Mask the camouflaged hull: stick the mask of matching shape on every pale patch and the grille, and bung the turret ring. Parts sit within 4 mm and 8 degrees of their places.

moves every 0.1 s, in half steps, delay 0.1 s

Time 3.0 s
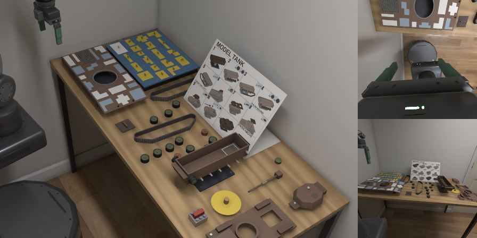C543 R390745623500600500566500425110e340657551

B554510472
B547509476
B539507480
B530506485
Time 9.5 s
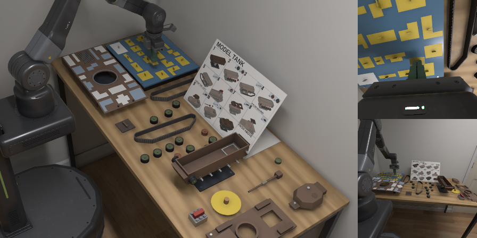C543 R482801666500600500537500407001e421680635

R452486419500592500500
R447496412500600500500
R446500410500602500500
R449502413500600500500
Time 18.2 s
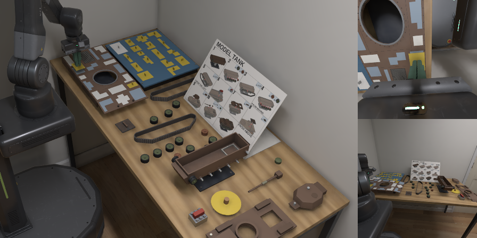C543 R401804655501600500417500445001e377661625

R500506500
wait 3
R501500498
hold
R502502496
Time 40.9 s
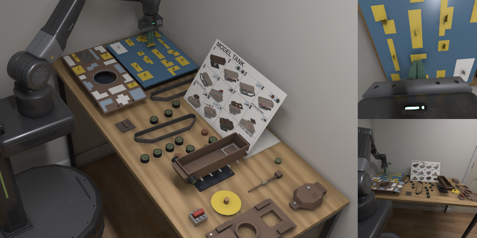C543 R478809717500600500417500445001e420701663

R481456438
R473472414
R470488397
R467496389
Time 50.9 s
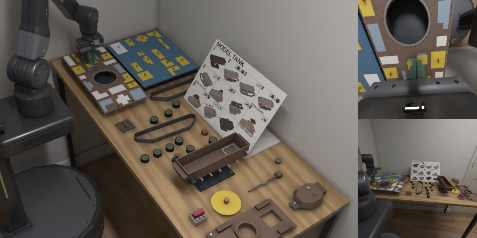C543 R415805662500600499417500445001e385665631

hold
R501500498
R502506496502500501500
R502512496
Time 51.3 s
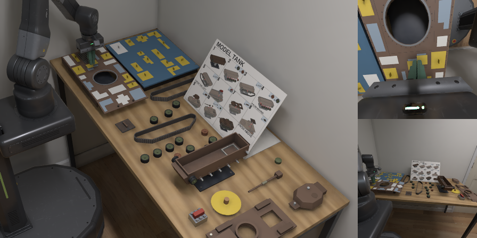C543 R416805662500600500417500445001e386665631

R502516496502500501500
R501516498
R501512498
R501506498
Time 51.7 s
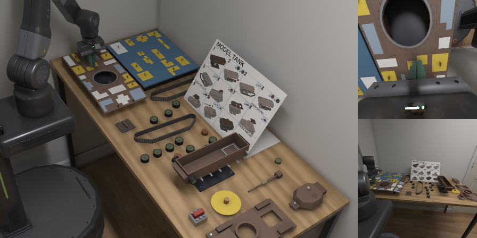C543 R416808662499600501417500445001e387666634

hold
hold
R501500498
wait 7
R501500498500500500516
R501502498
hold
R501504498
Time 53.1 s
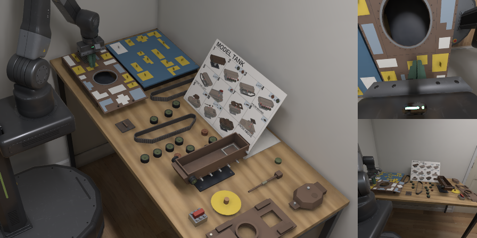C543 R416808662499600501417500445001e388666634

hold
hold
R500496500
R500490500
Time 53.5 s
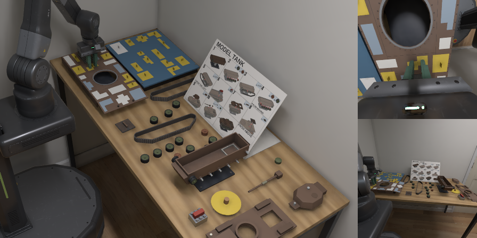C543 R416809662499600501417500445017e388667635

R500482500
R505474503
R519470511
R544474528
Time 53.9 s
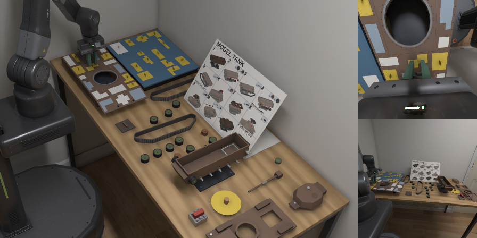C543 R416806663499600501417500445017e387665631

R569480546
R588490562
R598496569
R603500572
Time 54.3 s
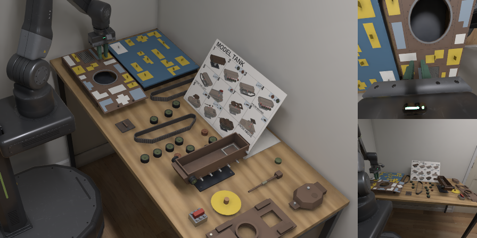C543 R430801672499600501417500445017e392667634

R603500572
R604502570499500497500
R600504568
R587512560
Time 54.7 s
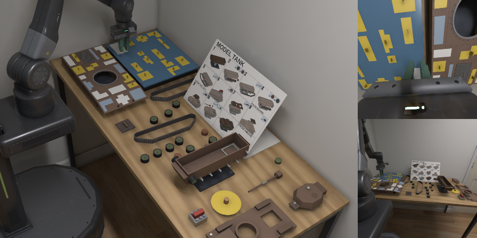C543 R452802687499600500417499445017e405676644

R569520546
R542528529
R518532513
R505532503
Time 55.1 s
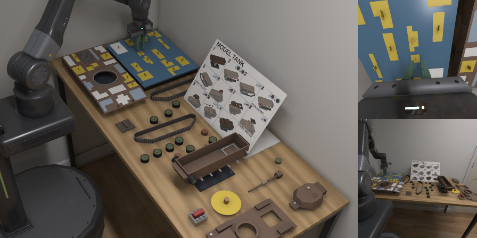C543 R467806698499600499417499445017e414687652

R500530500
R498522499
R498514499
R499506497
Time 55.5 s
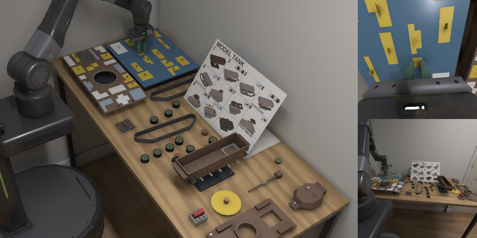C543 R468812699500600500417500445017e416690655

hold
hold
R499498497500500500483
hold
hold
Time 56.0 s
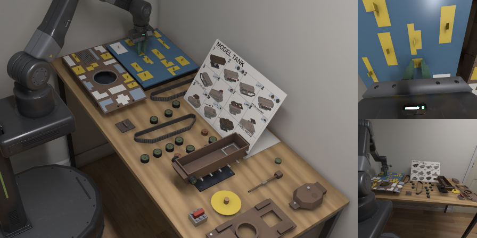C543 R468813699500600500417500445017e417691655

hold
hold
R498488499
R496474498
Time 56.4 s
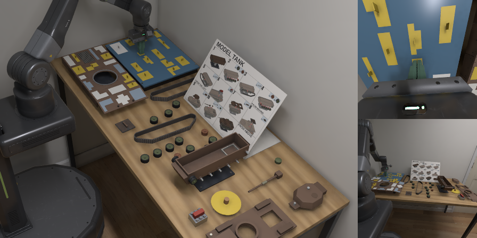C543 R468813699500600500417500445001e416690655

R492458494
R488448488
R473448474
R451458454
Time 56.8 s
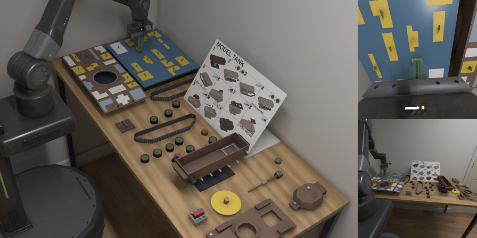C543 R465803696500600500417500445001e412684650

R430472433
R415488419
R408496414
R408498411
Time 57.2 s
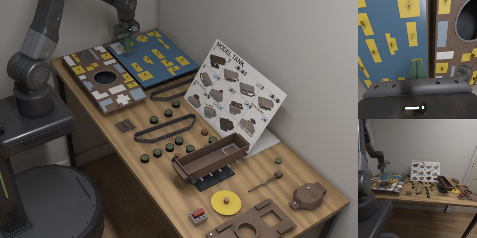C543 R450800683500600500417500445001e404675642

R409498412
R408500414
R408500414
R408498411
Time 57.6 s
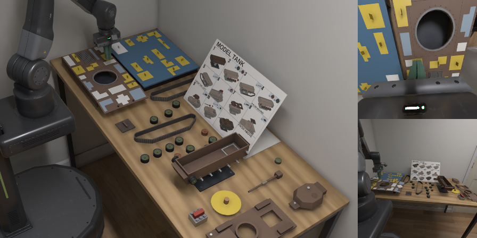C543 R428800662500600500417500445001e390664627

R410500414
R415504419
R432510434
R453514455
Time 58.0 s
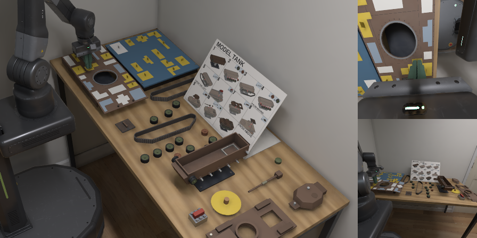C543 R412800647500600500417500445001e382660618

R476516477
R491516491
R499514497
R500510500
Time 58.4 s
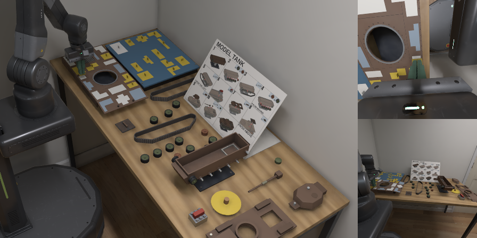C543 R408804642500600500417500445001e381660619

R500506500
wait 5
R500500500
hold
hold
R503506499
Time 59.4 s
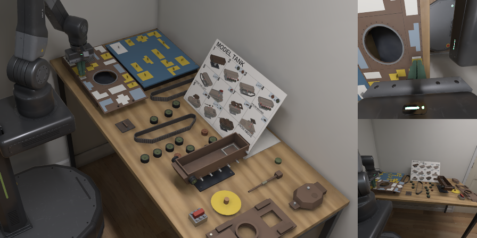C543 R408805642500600500417500445001e381660620

R504514500
R503516499
R501514498
R501510498
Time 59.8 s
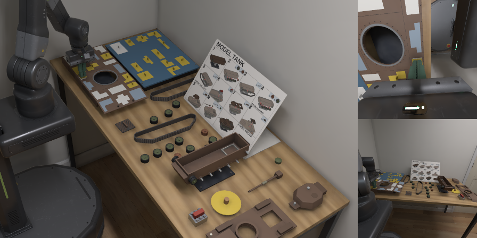C543 R408808642500600500417500445001e383662625

R500506500
R500502500
hold
hold
R500500500
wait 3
R500500500500500500516
hold
hold
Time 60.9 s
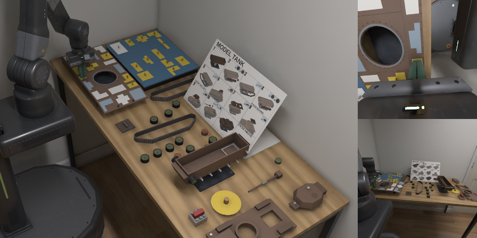C543 R408809642500600500417500445001e384662625

hold
R500498500
R501490498
R503482499
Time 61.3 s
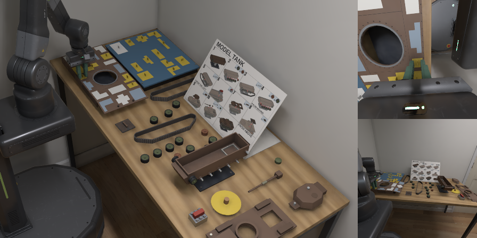C543 R408808642500600500417500445017e383662624

R508474502
R524472509
R552476521
R577484533
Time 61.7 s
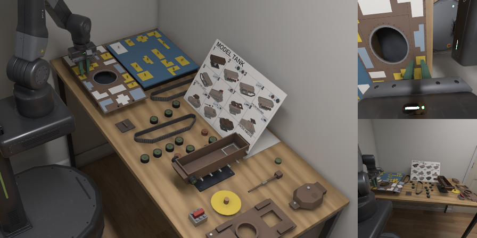C543 R412803644500600500417500445017e382660619

R597492542
R607498545
R611500547
R611500547
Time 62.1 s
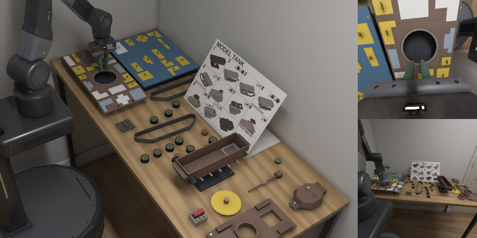C543 R433801653499600500417499445017e392663624

R611500547
R611500547
R611500547
R609500546
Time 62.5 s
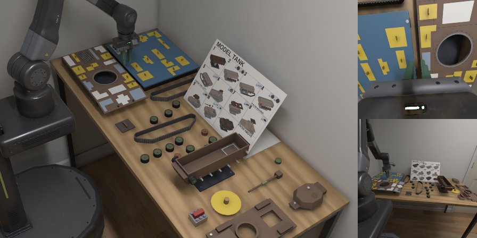C543 R457802663499600499417499445017e406670632

R609498546
R609498546
R609500546
R603506543
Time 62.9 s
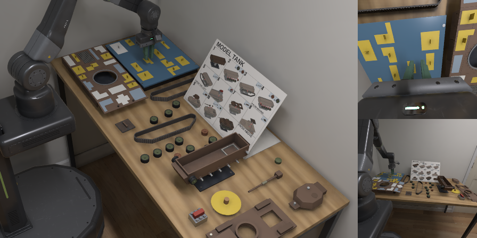C543 R481802674499600499417499445017e419680638

R589514536
R567522528
R539530516
R516532508
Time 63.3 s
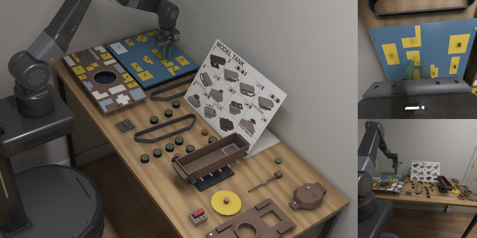C543 R498806681499600499417499445017e431692644

R504532502
R500528500
R498520499
R498512499
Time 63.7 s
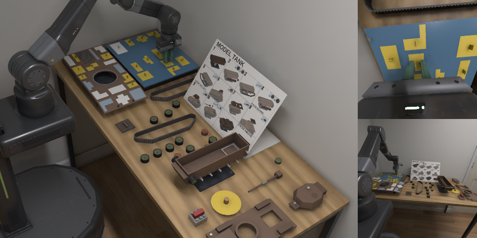C543 R500812682500600500417500445017e434697647

hold
R498500499
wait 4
R497498496
hold
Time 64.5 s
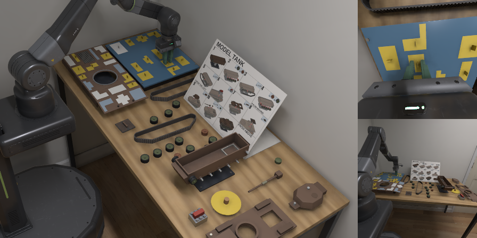C543 R499813682500600500417500445017e435698647

hold
hold
R498498499500500500483
hold
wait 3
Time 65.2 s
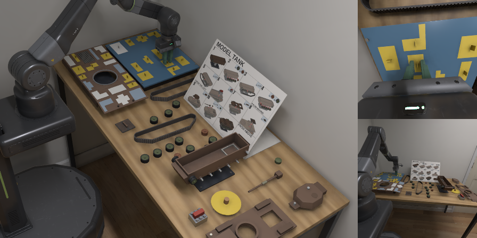C543 R499813681500600500417500445009e434698647

hold
R498494499
R498480499
R496464500500498500500
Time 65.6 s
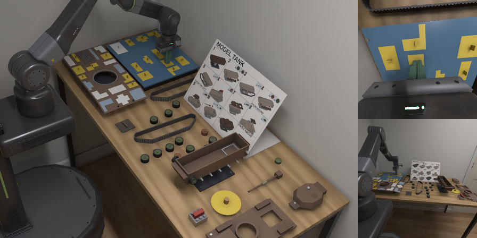C543 R499813682500600500417500445001e434698647

R488450501500492500500
R477446502500478500500
R456454508500452500500
R437468512500428500500
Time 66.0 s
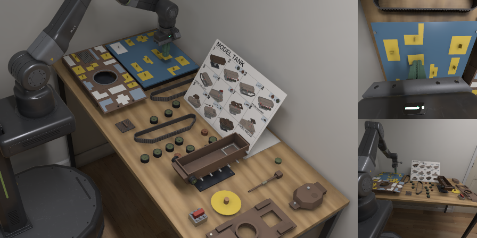C543 R496803682500600500424500435001e430692645

R421484515500410500500
R412494517502400501500
R407498517500396500500
R407498517500396500500
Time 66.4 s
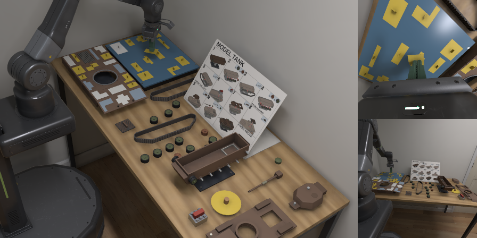C543 R479800686500600500482500402001e420684644

R409498518499396502500
R409500518499396502500
R409500518500396500500
R408498516500396500500
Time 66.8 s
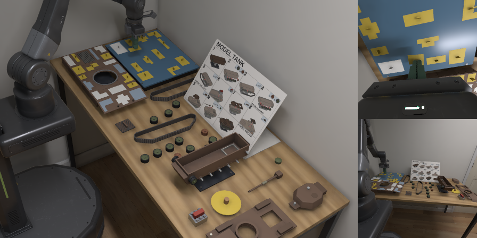C543 R457800691500600500563500423001e406678645

R408498516499396502500
R409498518501396503500
R409498518502396501500
R410500516500398500500
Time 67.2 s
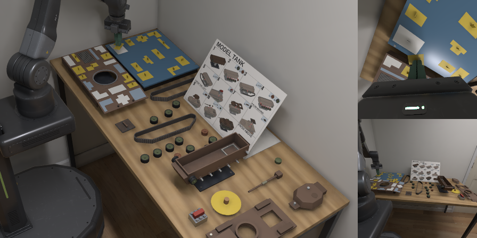C543 R437800695500600500599500489001e396674645

R415502515500402500500
R427506514499414502500
R447510508500438500500
R467514504502462501500
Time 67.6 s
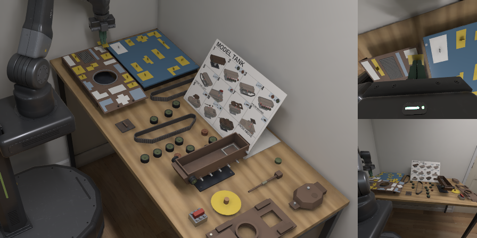C543 R423801698500600500589500545001e389673646

R485516499
R496514498500496500500
R501512498
R501506498
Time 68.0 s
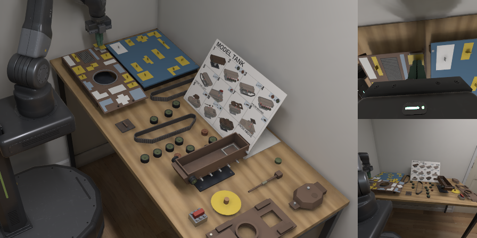C543 R420805698500600500583500555001e388674649

R501502498
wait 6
R502498496
hold
hold
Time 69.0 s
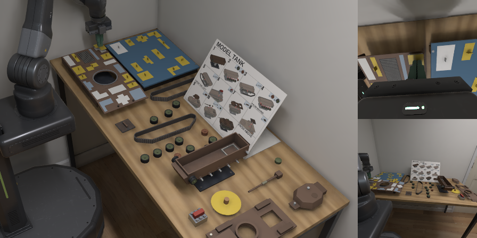C543 R420805698500600500584500555001e388675649

hold
R499504497502500501500
R499512497504500502500
R499514497
R499514497
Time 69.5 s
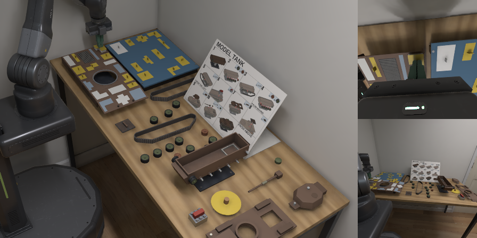C543 R420807698500600501584500555001e389675650

R499510497
R499506497
R499504497
hold
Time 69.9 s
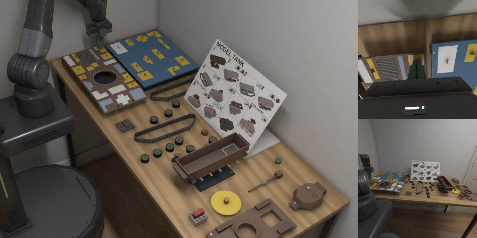C543 R420808698500600501584500555001e389676651

hold
R501498498
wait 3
R499498497500500500516
R499500497
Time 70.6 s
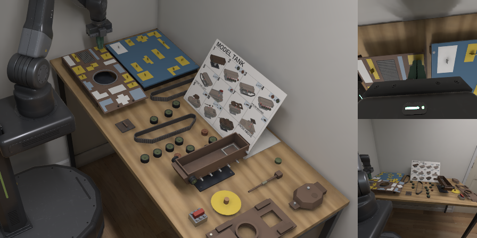C543 R420808698500600501584500555001e389676651

R499502497
hold
hold
R499494497
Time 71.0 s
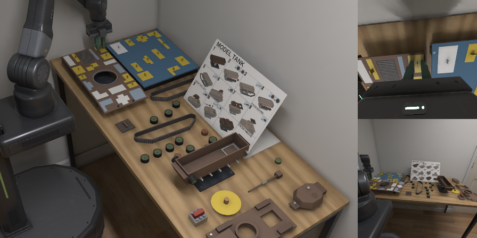C543 R420809698500600501584500555017e389676651

R499486497
R504476502
R511468505
R532470520
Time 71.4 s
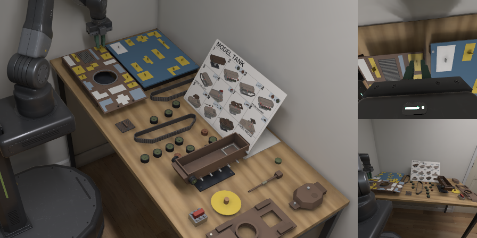C543 R421805699500600501584500555017e389675649

R557476539
R580486556
R595494566
R602498569
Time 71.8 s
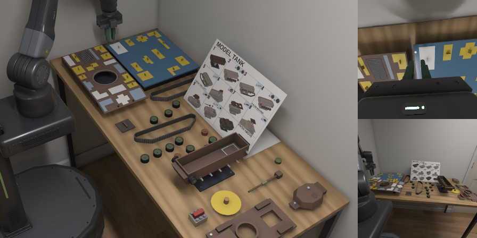C543 R434801708499600501584500555017e393678652

R604500570
R602500569
R602498569
R602498569499500497500
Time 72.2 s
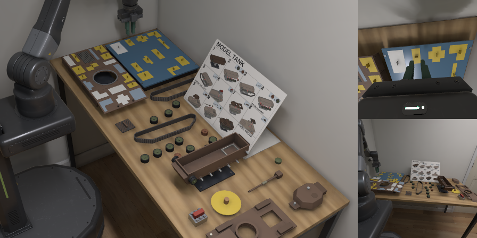C543 R456802724499600500584501555017e406691662

R601500571
R591508564
R577516553
R551524536
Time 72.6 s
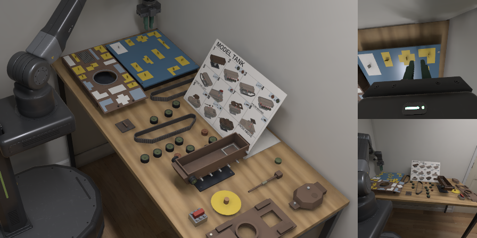C543 R477803738500600499584501555017e418710672

R528530520
R510530507
R503530499
R499526497
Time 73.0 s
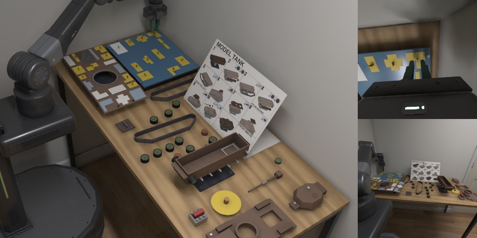C543 R482810742500600500584500555017e423724676

R501518498
R501508498
R499500497
hold
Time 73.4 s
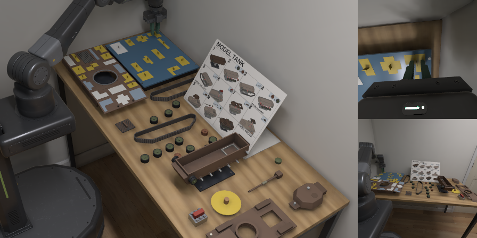C543 R483813742500600500584500555017e423726677

hold
R499498497500500500483
hold
hold
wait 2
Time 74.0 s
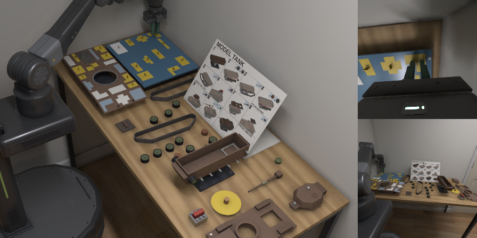C543 R482813742500600500584500555003e423725677

hold
hold
R498488499
R498474499
R496456494500504500500
